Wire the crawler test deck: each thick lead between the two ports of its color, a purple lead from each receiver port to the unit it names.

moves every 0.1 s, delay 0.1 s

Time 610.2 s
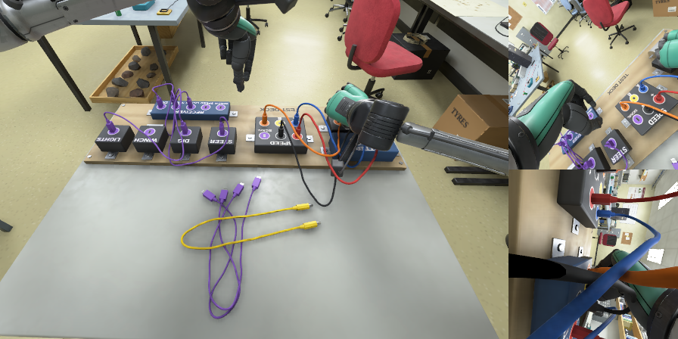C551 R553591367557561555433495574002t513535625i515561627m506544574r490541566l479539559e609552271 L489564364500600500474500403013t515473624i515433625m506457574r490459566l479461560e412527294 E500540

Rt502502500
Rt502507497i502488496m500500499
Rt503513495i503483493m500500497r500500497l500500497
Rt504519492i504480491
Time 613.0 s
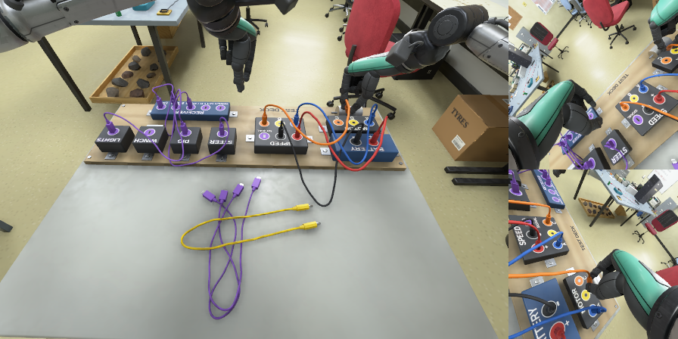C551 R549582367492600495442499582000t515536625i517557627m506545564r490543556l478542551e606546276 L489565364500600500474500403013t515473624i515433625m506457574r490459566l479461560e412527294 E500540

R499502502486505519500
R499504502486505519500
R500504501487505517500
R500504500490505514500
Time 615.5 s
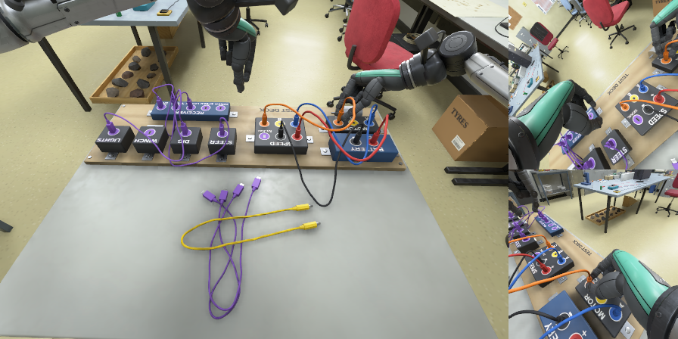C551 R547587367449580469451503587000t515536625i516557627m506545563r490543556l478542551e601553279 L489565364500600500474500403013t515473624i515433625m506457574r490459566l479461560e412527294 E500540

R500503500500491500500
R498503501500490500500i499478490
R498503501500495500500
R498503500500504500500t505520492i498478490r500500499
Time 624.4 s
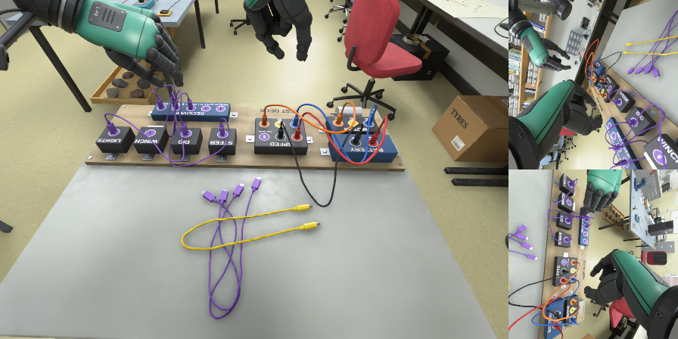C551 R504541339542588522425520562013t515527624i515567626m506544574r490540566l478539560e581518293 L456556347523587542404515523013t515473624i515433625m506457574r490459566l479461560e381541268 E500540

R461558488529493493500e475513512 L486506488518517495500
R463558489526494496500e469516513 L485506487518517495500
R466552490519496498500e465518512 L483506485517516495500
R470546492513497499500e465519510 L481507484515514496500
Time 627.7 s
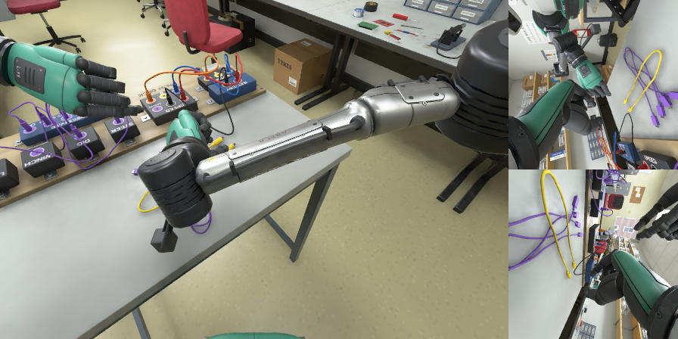C551 R476580332546557568418497557013t515527624i515567626m506544574r490540566l478539560e555531302 L442559334552560560422505563013t515473624i515433625m506457574r490459566l479461560e371542247 E500540

hold
hold
hold
hold
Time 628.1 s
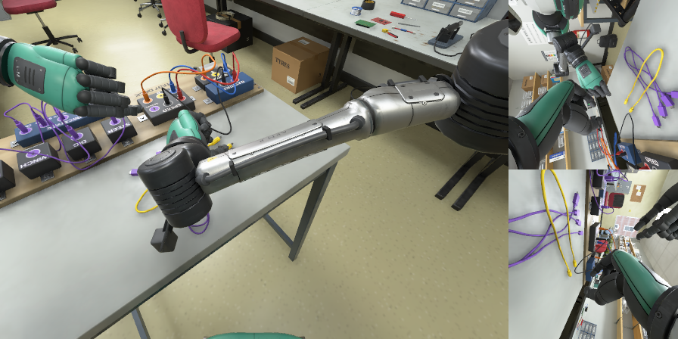C551 R475580331546557568418497557013t515527624i515567626m506544574r490540566l478539560e555530301 L442560334552561560422505563013t515473624i515433625m506457574r490459566l479461560e371542246 E500540

hold
hold
R501503505 L502503504
R501506510 L503507508
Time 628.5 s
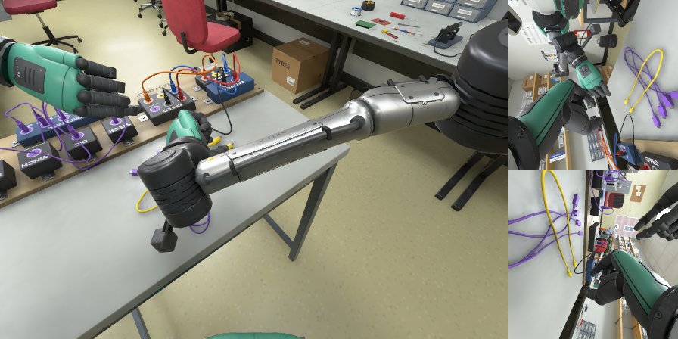C551 R475580331546557568418497557013t515527624i515567626m506544574r490540566l478539560e555531301 L442560334552560560422505563013t515473624i515433625m506457574r490459566l479461560e371542247 E500540

R501510517 L504513514
R501512521501500501500 L505517519
R502516526 L507520524
R502519527501499501500 L508521525500499500500
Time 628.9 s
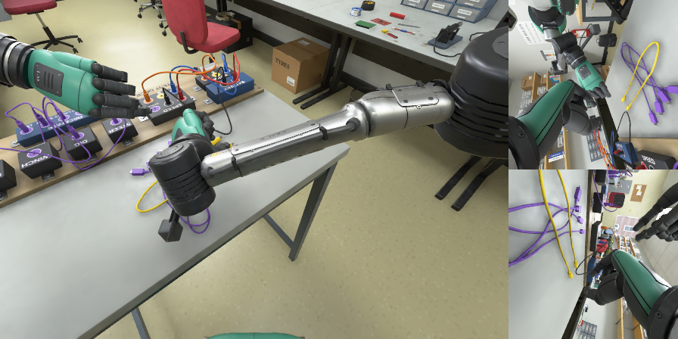C551 R476583337546557568418497558013t515527624i515567626m506544574r490540566l478539560e556532301 L444564339553560560422506563013t515473624i515433625m506457574r490459566l479461560e373545252 E500540

R502520523e501508500 L507520523
R501519516e499507500 L506517520
R500516508e498506500 L504512515
R500512503 L503508510
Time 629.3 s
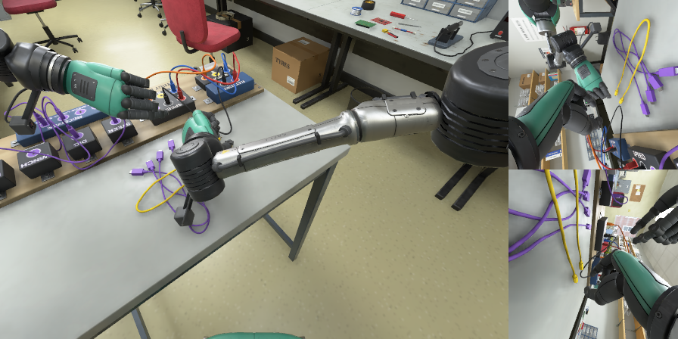C551 R476591346545557569418496557013t515527624i515567626m506544574r490540566l478539560e556536301 L446572348552561560422506562013t515473624i515433625m506457574r490459566l479461560e378550259 E500540

R500506500
R500502499
hold
L500500500
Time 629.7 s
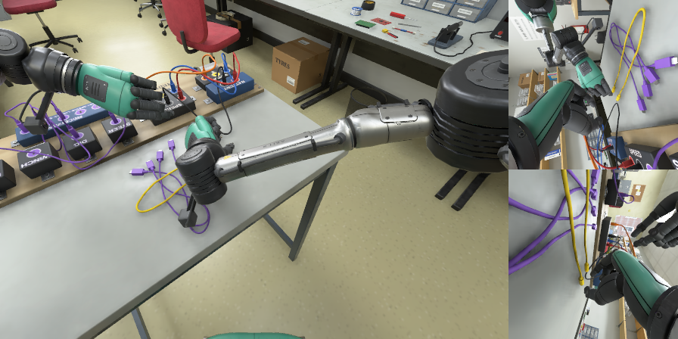C551 R476594347545556569418495557013t515527624i515567626m506544574r490540566l478539560e555538301 L447574351552561560422505562013t515473624i515433625m506457574r490459566l479461560e379552262 E500540

hold
R501502501500501501500i500497499
R502506503500502501500t501506499i501491498m500500499r500500499l501501499
R503510503500503501500t500501500i500497499m500500501r500500501l501500500
R502512502t501506499i501494499m500500499r500500499l500500499
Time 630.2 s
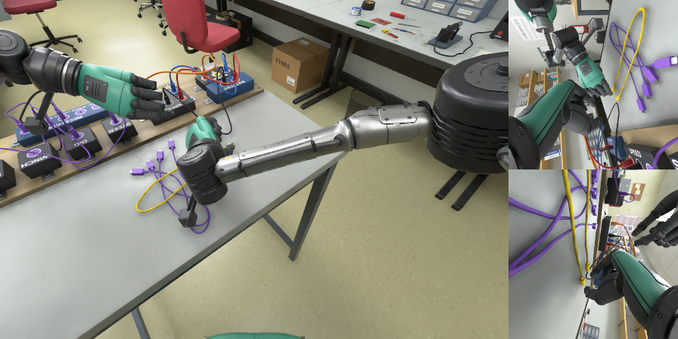C551 R476595348545557569418495558012t515527624i515565625m506544574r490540566l478539560e556538301 L447575351552561560422505562013t515473624i515433625m506457574r490459566l479461560e379552262 E500540

R501512501501501500500t499499501i499504501m500500501r500500501l500500501
R500510500
R500507500t500497501
hold
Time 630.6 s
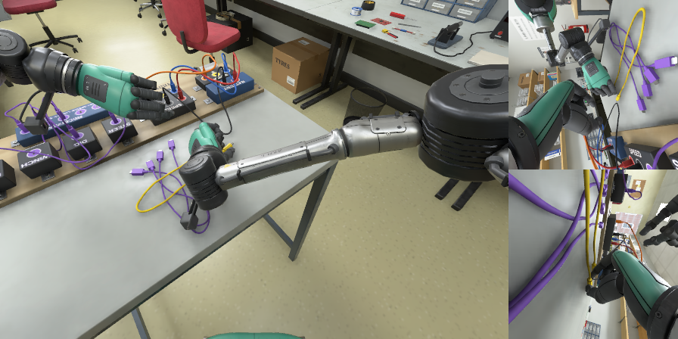C551 R477599348546556568420494559007t513531624i515563625m506544574r490540566l479539560e554541301 L447575351552561560422505562013t515473624i515433625m506457574r490459566l479461560e379552262 E500540

Rt504496501i500502500
Ri500503500
Rt505495501
Rt504500501i500500501
Rt503503501i500498501
Ri500497501
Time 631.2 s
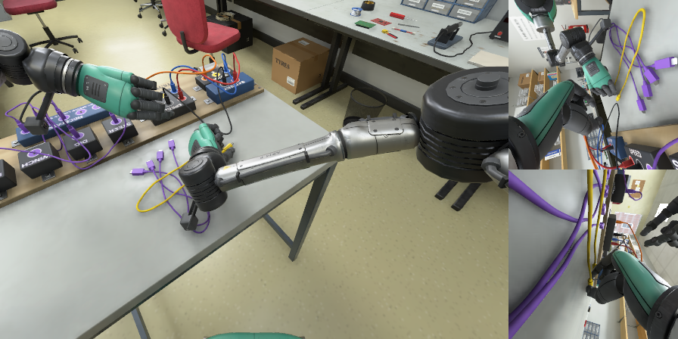C551 R476600349546556569420493559007t512531624i515563625m506544575r490541566l479539560e554542301 L447575351552560560422505562013t515473624i515433625m506457574r490459566l479461560e379552262 E500540

R502504501t503505500i501495500
Rt503507500i501493500
Rt503507500i501492500
Rt502506499i501492499
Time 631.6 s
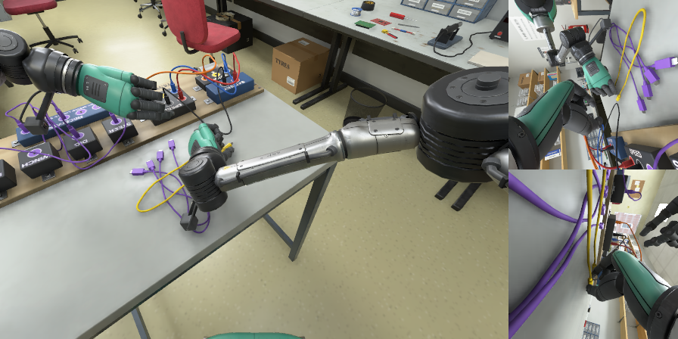C551 R476599349546556569420493559003t512534625i515561626m506544574r490541566l479539560e554542301 L447574351552560560422505562013t515473624i515433625m506457574r490459566l479461560e379552262 E500540

Ri501493498l500500499
Rt503511496i502487495m500500498r500500498l500500498
Rt504516494i504480492m500500497r500500497l501500497
Rt504518493i504478491m500500497
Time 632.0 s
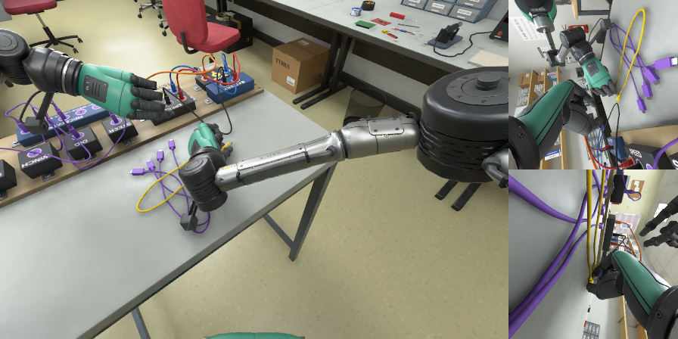C551 R476599349546556569420493559000t513537625i515560627m506544574r490540566l479539560e554542301 L447574351552560560422505562013t515473624i515433625m506457574r490459566l479461560e379552262 E500540

Rt503516494m500500497r500500497l501500497
R503504500m500500497r500500497
Rm500500497l500500498
Rm500500497r500500497l500500498
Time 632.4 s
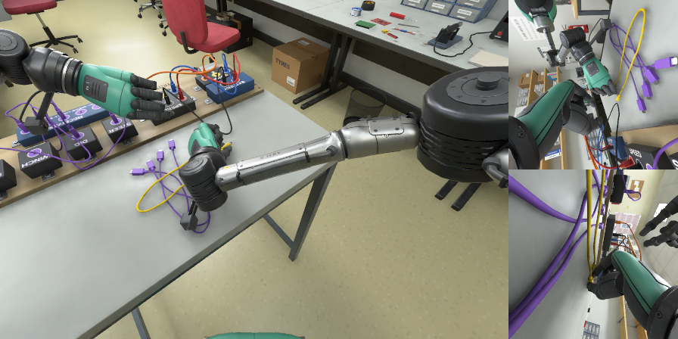C551 R476599349546556569420493559000t513539624i515559626m506544570r491540562l479539556e554541301 L447575351552560560422505562013t515473624i515433625m506457574r490459566l479461560e379552262 E500540

hold
Rm500500497r499500497l500501498
hold
Rm500500497r500501498l500501498
hold
R502499500m500501497l500501499
